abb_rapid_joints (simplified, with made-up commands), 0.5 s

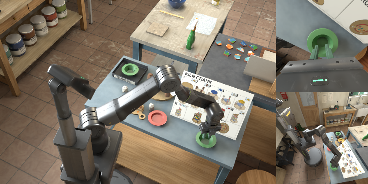R joints 64 64 61 0 55 -87, 278 -599 61, 0 0 -100, 40 -92 0, 23. Torso joints 520. Base. Camera -767 -372 1531, 65 12 -75, 21 -98 3
MoveAbsJ [64.0,64.2,60.8,-0.1,54.8,-87.3], v10, fine, tool0;
g_MoveTo 23.0;
Set_torso [520.0];
Set_base [0.0,0.0,0.0];

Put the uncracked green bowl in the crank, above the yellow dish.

MoveAbsJ [63.9,67.8,59.7,-0.2,52.4,-87.1], v80, fine, tool0;
g_MoveTo 38.0;
Set_base [0.0,-0.1,0.0];
